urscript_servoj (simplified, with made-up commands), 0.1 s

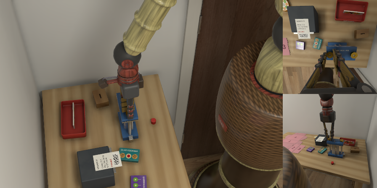R joints 16 16 42 97 1 24 167, 498 -131 161, 0 1 -100, -8 -100 -1, 23. Torso joints 394. Camera 749 713 1359, -21 -59 -78, -95 32 0
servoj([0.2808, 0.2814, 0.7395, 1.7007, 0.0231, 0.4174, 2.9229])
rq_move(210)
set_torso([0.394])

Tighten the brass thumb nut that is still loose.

servoj([0.2813, 0.2826, 0.7398, 1.6995, 0.0213, 0.4184, 2.8805])
rq_move(181)
